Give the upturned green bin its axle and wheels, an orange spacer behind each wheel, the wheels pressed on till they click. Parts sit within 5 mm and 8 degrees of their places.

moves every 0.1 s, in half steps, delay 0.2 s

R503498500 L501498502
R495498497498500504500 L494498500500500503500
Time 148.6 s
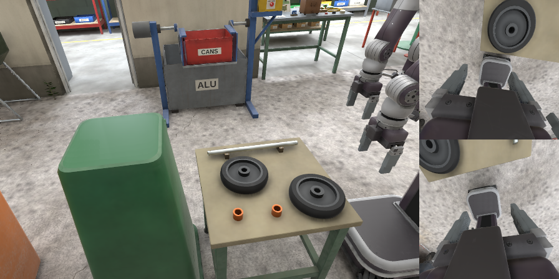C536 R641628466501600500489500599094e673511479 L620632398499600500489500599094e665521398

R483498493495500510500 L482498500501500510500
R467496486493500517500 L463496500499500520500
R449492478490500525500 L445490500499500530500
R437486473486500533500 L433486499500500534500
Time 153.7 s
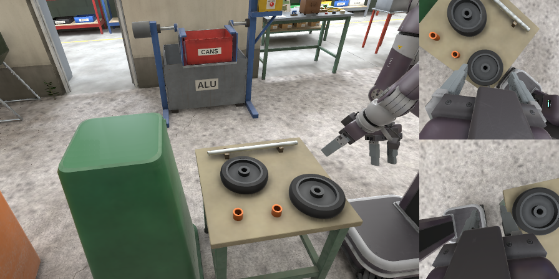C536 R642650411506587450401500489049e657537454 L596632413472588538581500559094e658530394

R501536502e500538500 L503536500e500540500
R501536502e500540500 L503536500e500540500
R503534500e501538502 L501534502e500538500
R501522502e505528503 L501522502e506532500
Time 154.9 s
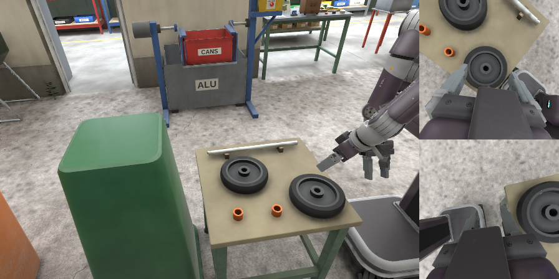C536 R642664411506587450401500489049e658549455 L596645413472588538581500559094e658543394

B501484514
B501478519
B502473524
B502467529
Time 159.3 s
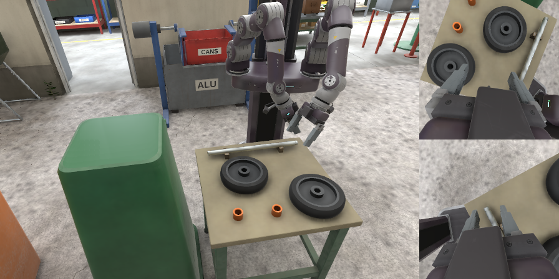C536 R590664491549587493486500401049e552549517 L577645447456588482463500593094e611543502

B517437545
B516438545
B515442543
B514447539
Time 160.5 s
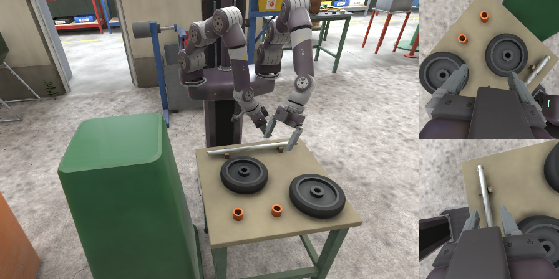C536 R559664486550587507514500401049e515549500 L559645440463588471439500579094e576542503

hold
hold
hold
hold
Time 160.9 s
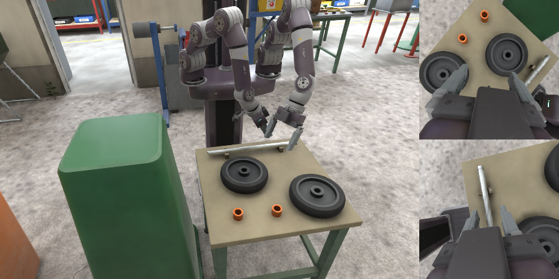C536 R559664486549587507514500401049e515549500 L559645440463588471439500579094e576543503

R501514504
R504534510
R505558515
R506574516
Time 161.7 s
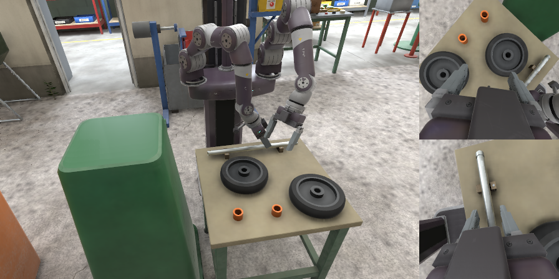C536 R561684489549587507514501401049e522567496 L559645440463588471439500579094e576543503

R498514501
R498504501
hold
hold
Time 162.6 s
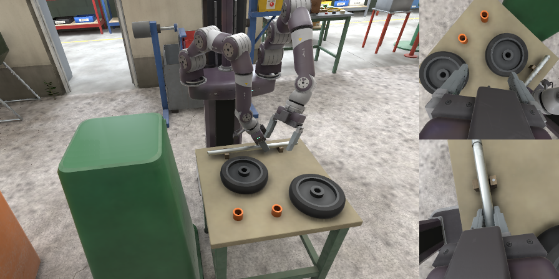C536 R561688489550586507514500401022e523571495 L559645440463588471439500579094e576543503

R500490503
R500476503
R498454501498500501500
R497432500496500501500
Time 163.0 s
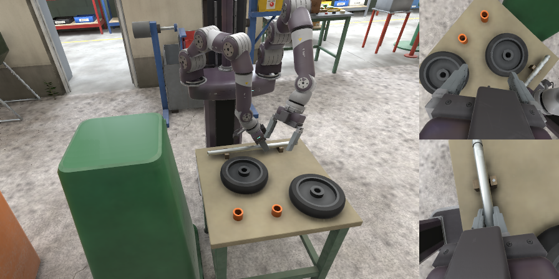C536 R561688489550586507514500401021e523570495 L559646440463588471439500579094e576543503

R492412497489500499500
R483400493483500499500
R471398491480500499500
R458402488477498498500
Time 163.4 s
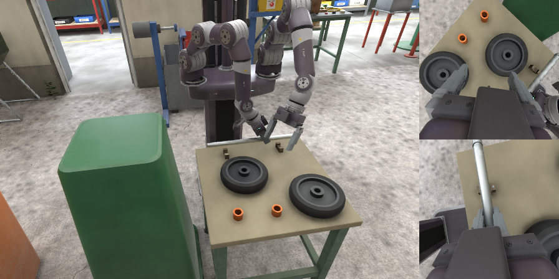C536 R559671488550586501513494401021e517553503 L559645440463588471439500579094e576543503

R442410484475498498500
R428422481475500498500
R415436481476502500500
R408450479477502501500
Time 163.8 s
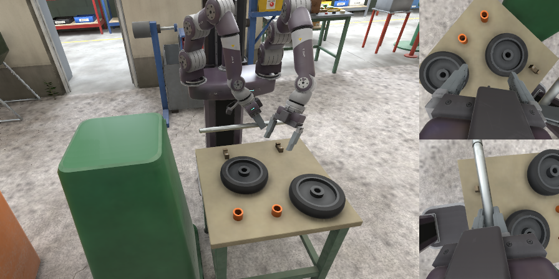C536 R549651486552584487514476404021e501537514 L559645440463588471439500579094e576543502

R409466481484500500500
R419480486491502502500
R446490489
R472496495
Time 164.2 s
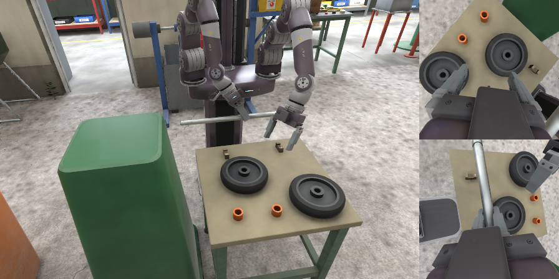C536 R530642482553581476514464408021e488531520 L559645440463588471439500579094e576543502

R489496499498500501500
hold
hold
hold
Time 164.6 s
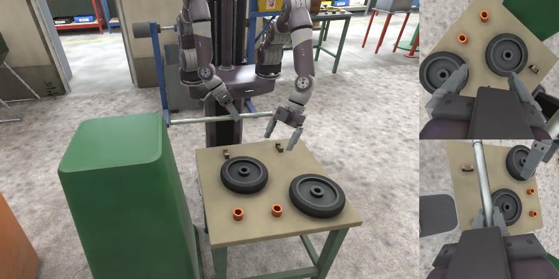C536 R524642481553581474513463408021e486531520 L559645440463588471439500579094e576543502

hold
R494498500 L498490491
R487500498 L496482477500498500500
R479500497499498498500 L492486451498492501500
R472500498 L488500425497484503487
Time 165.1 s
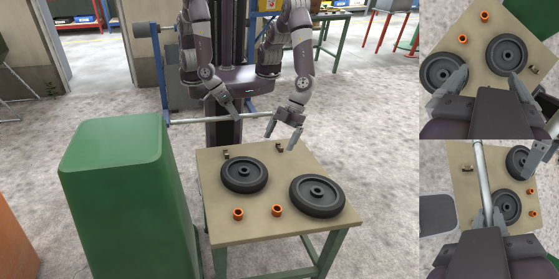C536 R524642481553581474513463408021e485531519 L558644438463588471439500579094e575543502

R469500498 L487520411497476503500
R472498498 L488540407494472502485
R480498499 L488554410493470504500
R489498499 L488562415493470504490
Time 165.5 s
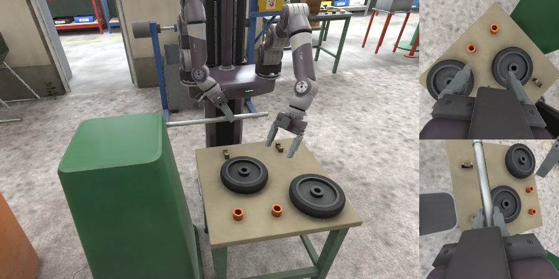C536 R518642480554580475513462408021e482531517 L556647421466587465428500570071e573553493

L491570423493470504500
R498496501 L492576430493470504500
L494578444493470504500
L496572461494472502500
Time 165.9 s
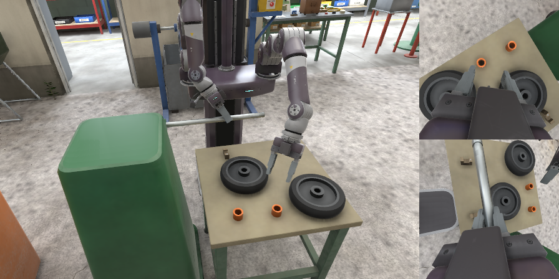C536 R516643479554580474513462408021e481531517 L554661403473585455415500552061e569573483

L499550477496480501500
L501526492496488501500
L502510499
hold
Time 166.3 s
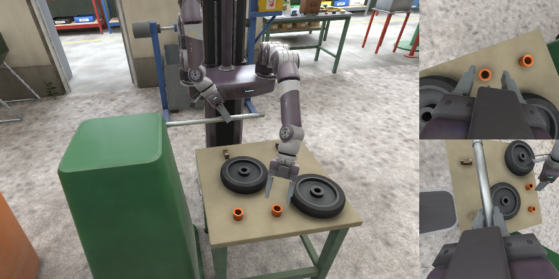C536 R516642479554580475513462408021e481531517 L553675395479584449407500537061e567585480

hold
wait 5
L503498503
hold
hold
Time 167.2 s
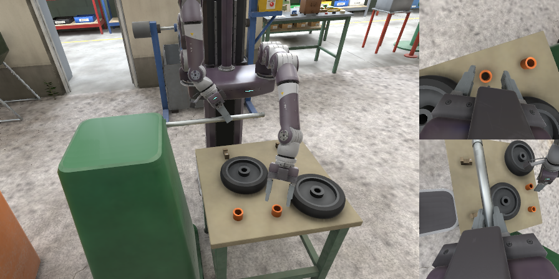C536 R516642479554580475513462408021e481531517 L553676395480583448407500536061e567585480

hold
R482498500 L501510502
R461498497 L504526502
R434498491 L506544500
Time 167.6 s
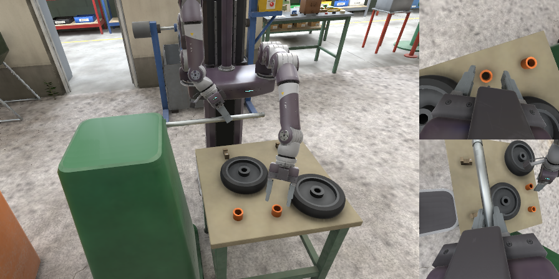C536 R514643479554580475513462408021e480531517 L553677395480583448407500536061e567586480

R410498488 L506552500
R398498485 L504548502
R392498485 L501534502
R389498485 L501518502
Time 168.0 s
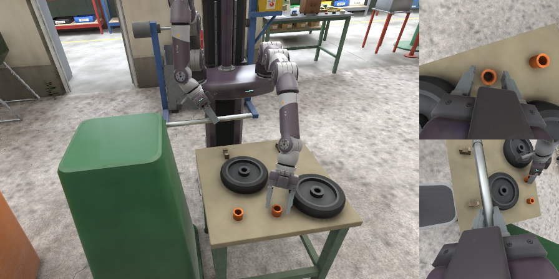C536 R497642477555580475513462409021e470531513 L554688395480583448407500536061e568596479

R392498485 L500506503500500500460
R398500485 L501498502500500500460
R406500486501502504500 L501498502500500500460
R427498492 L503498503498500501465
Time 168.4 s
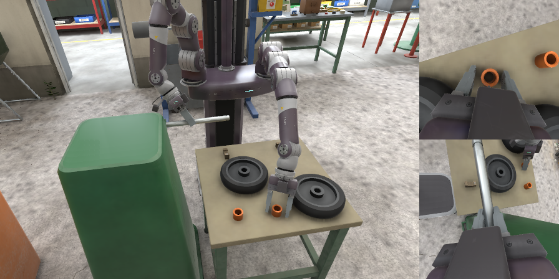C536 R473642473555580475513462409021e456533512 L554690395480583448407500536035e568599479

R451498495 L501498504
R473498499
R489498502500500500521 L501496504
R497498503 L501488504
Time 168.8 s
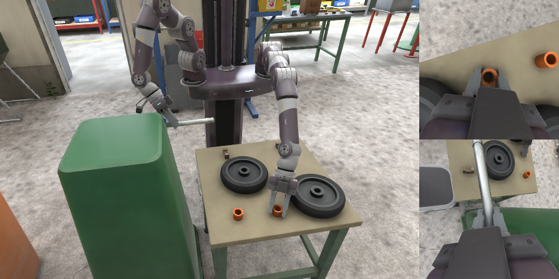C536 R462643471554580475513462408021e449535511 L554690395480583448407500536035e568599479

L501474502
L505450503
R504500502 L509428508
R517498504 L509408516501498504500
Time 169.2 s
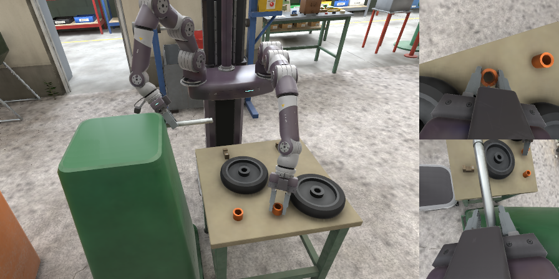C536 R461643472555580475513463408042e449535511 L555685395480583447407500536035e568593479

R538498507 L508398525502496511500
R566498512 L504400539503494521500
R588498516 L498406547505494530500
R588498514 L490416556506494534500
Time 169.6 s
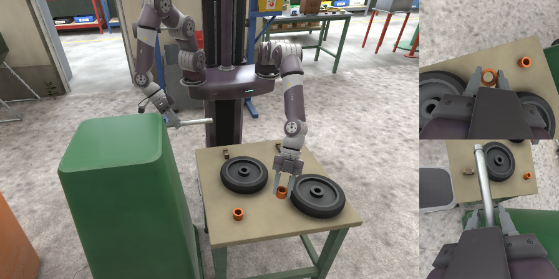C536 R469643473554580475513463408042e453534511 L556664400474581447406492533035e571573484

R577498513 L481426567506492537500
R548498509 L473436573504492539500
R521498506499500498460 L467444578504492539500
R507498502499500498460 L461454584506492537500
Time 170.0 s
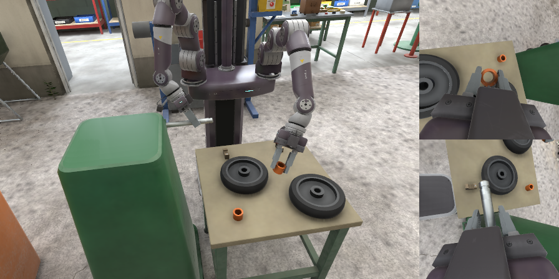C536 R484643475554581475514463408042e461532511 L553649411459575448409469527035e574559490

R501498502500500500472 L457464588504492536500
L451472590503492537500
L448480593504492539500
L447486591504492539500
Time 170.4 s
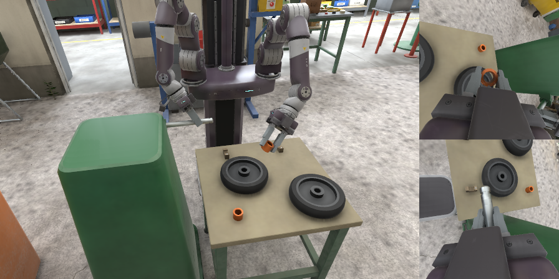C536 R486643475554581475514463408022e463532512 L543639432442561446421441519035e574546501

Re501500502 L444490591504492539500e489498502
R492498499 L441496588504492539500
R480498499 L440500584503494537500
R465500496 L439502579503492537500
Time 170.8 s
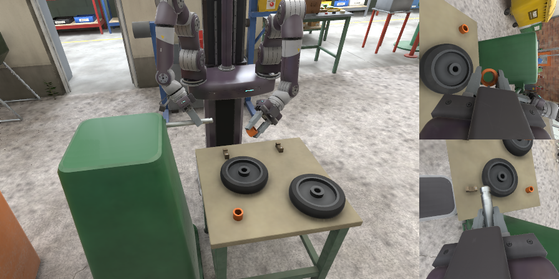C536 R485643475554580475514463408022e462532512 L531637451431545443440421511035e571545503

R456500495 L441504575504492539500
R459500496 L441506567504492539500
R468500496 L443506557503492537500
R475498498 L447508549503490537500
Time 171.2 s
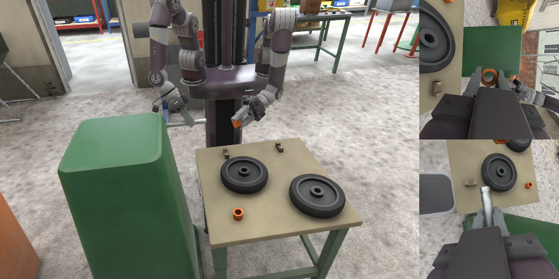C536 R477643474554580475514463408022e458533511 L519638467425526440463407505035e562555499

R482500500 L450506540503490537500
L457504527502492536500
L465504517501492531500
L478502511501494520500
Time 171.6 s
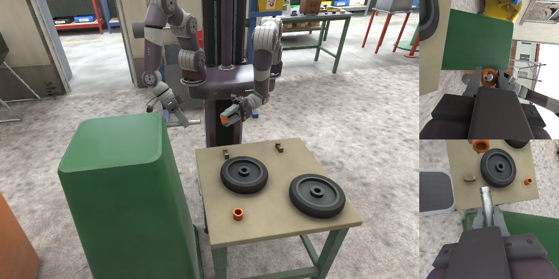C536 R473643473554580475514462408022e455534511 L508640475425507435490401501035e546569498

L490500506501498510500
L497498503
hold
hold
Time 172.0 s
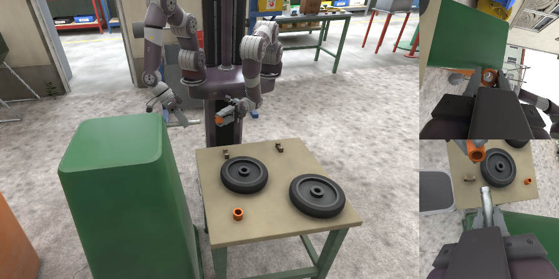C536 R473643473554580475514463408022e455534511 L504640476426500433500400500035e539575499

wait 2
L492498499e492496512
L479498497e484494522
Re499500498 L465496493498500501500e474492528
L454496492500500503500
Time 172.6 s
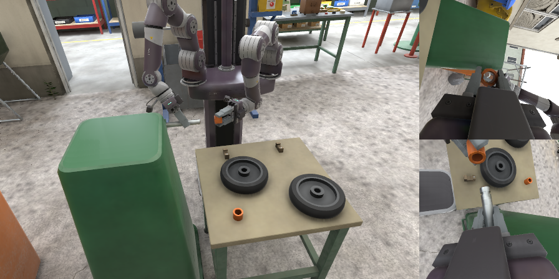C536 R473643473554581475514463408022e456534511 L503640476426500433500400500035e539574500

L454498492
L458500494
L462500496
L468498496
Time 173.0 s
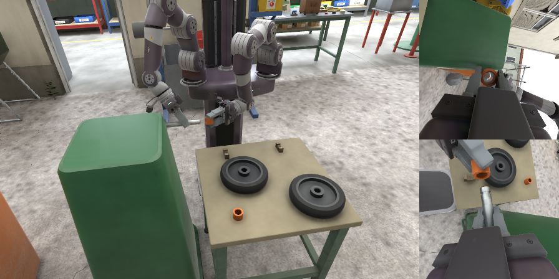C536 R473643473554580475514463408022e456534511 L492640474426499433501400500035e530573506

L465498496
L459498496
L461498497
L470498499
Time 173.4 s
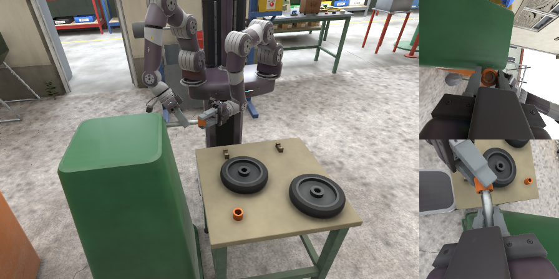C536 R473643473554580475514463408022e456534511 L483640472426499433501400500035e525572510

L483498502
L494498502500502500531
hold
hold
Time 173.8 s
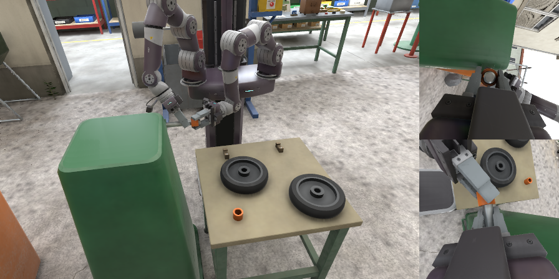C536 R473643473554580475514463408022e456534511 L479640472426499433501400500043e522572512

hold
R501500502
R498500501
R493500501 L504498502
R475500498 L515498505500502500500
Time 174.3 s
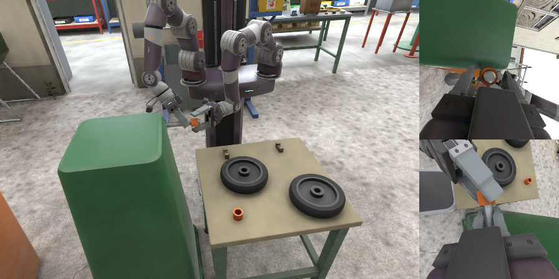C536 R473643473554580475513463408022e456534511 L479640472425499433501400500066e523572512

R459500496 L530498511500504500500
R456500495 L550498518499508498500
R461500497 L569498522499510498500
R476500500500502503500 L583498526500512500500
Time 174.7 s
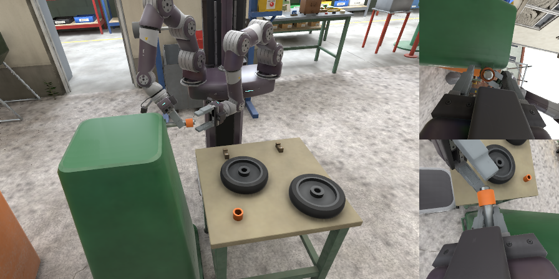C536 R465643472555580475513462408022e451535511 L485640474423500436500400500066e527572508

R487500500500502503537 L584500527500514500500
L575498525498512501500
L560496520498510501500
L537498513
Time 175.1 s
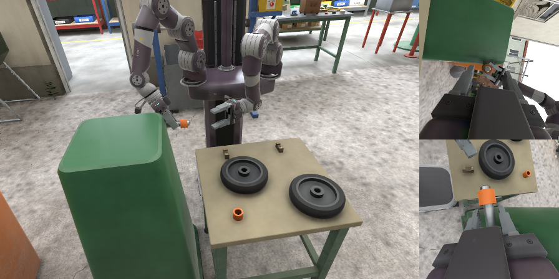C536 R461643471555580475513462408059e449536511 L503640479418500443500400500066e545573499

R500496503 L519500507500504500500
R492484507
R487468509500502500500
R487442509504510499500
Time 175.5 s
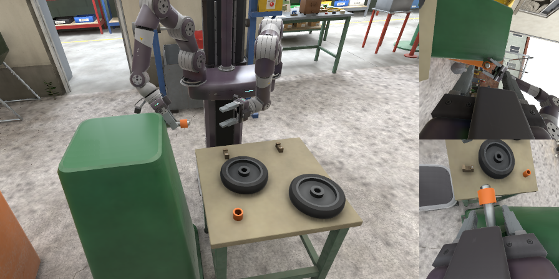C536 R460642472554580475513463408059e449535512 L508640480416500445500400500066e553574497

R494424505510516496500
R523426496513522494500
R554442483515528493503
R579468472515528493500
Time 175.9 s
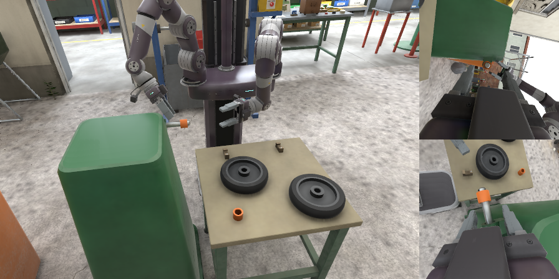C536 R460628472553581474501468405059e456527521 L508640481416500445500400500066e553574497

R595492466513526494500
R599510462513524494500
R599522465510522494504
R597532466509520495500 L501498502
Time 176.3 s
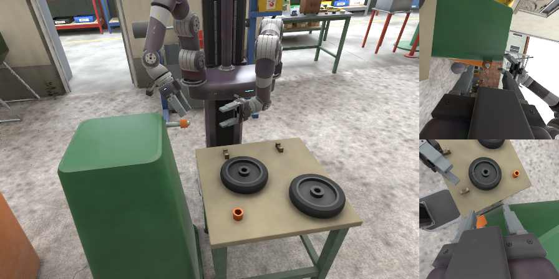C536 R479625464551582472480479404062e466525521 L508640480416500445500400500066e553574497

R596540467509518495500
R593546467508518493500
R589550468508518493504
R586554471509518495500
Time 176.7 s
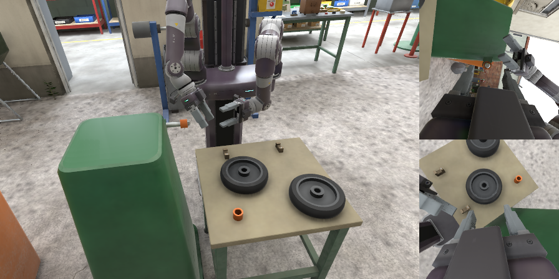C536 R499634456549582471466488407066e474529511 L508640480416500445500400500066e553574497

R584560472509518495500
R581566472507518496500
R574570473507518496500
R565578478507516496500
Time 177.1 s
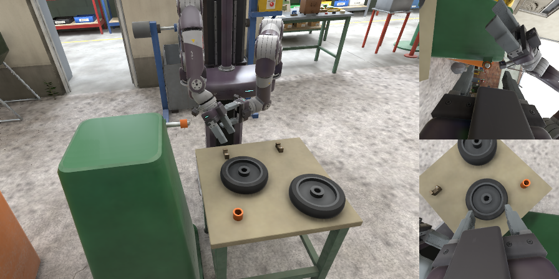C536 R517648449548583471454495412070e485539498 L508640480416500445500400500066e553574497

R557582483505512496503
R539576487
R523562493
R510536499
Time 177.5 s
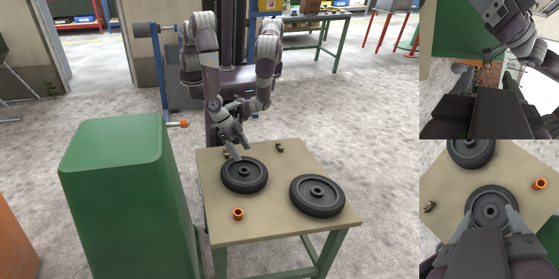C536 R529665444547583470446500416073e494554488 L508640480416500445500400500066e553574497

hold
hold
hold
hold
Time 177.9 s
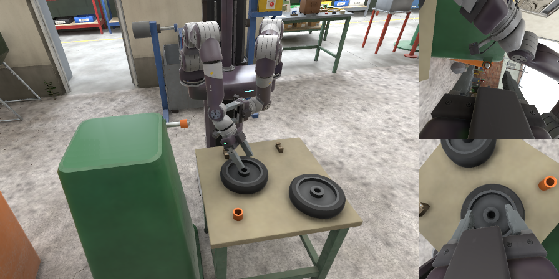C536 R531669444547583470446500416073e496558487 L508640480416500445500400500066e553574497

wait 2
R501512502 L508496501
R503526500 L518492500
R504542499 L533488498
R504552499 L546486495
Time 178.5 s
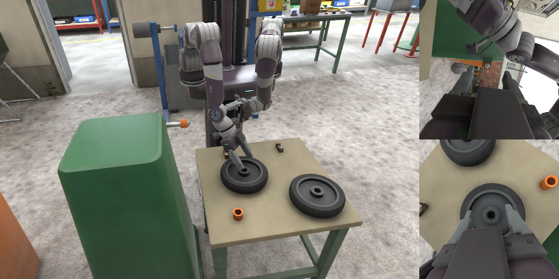C536 R531672444547583470446500416073e496561486 L510639480416500445500400500066e555573497

R501548502 L553486494
R500534500 L553484494500500500503
R498518501 L553482494
R500506503500500500460 L553482494
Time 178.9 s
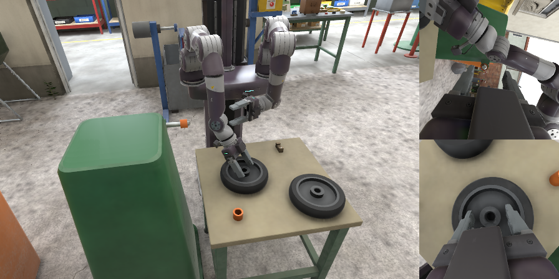C536 R531683443547583470446500416073e497570482 L521636479416500445500400500069e570569496

R498500501500500500460 L553484494
R500500503500500500460 L552484492
R498500501500500500490 L553482491498500501500
R498500501501500502490 L552482492
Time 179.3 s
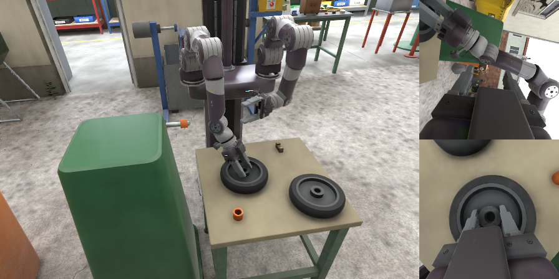C536 R531683443547583470446500416048e497571482 L533633477416501445499400500069e584565499

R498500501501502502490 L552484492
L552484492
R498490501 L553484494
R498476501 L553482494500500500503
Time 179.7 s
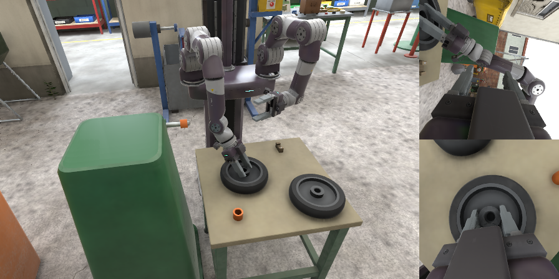C536 R531683443547583470446500416048e497570482 L545630475416500445500400500069e596561504

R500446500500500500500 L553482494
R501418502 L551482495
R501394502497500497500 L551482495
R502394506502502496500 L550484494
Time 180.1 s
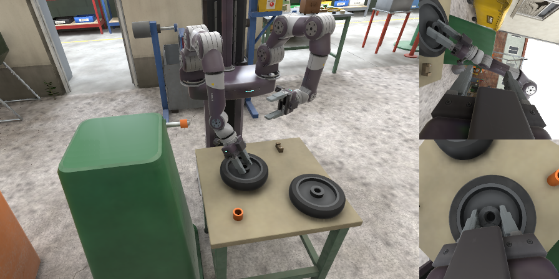C536 R531673443547583470446500416049e497561485 L558626473416500445500400500072e604558510

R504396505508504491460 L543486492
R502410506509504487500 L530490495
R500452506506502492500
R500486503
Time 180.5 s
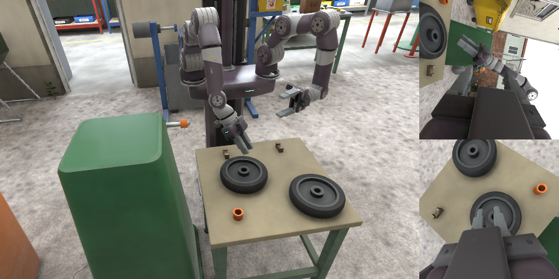C536 R532651444551581471443506418000e493545493 L567623472416500446500400500072e609556513

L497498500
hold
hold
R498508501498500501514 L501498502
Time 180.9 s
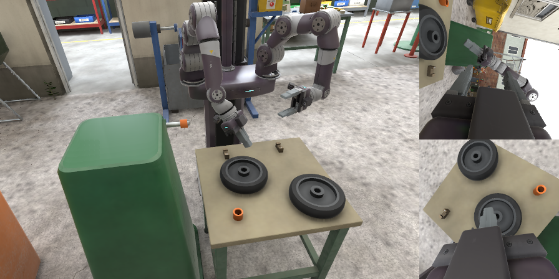C536 R532650444552581472443507418000e493544494 L568623472416500445500400500072e609556513

R497522500498498501540 L503496500
R497540500497498503540
R494554500497498505532 L500498500
R494558500495496507500
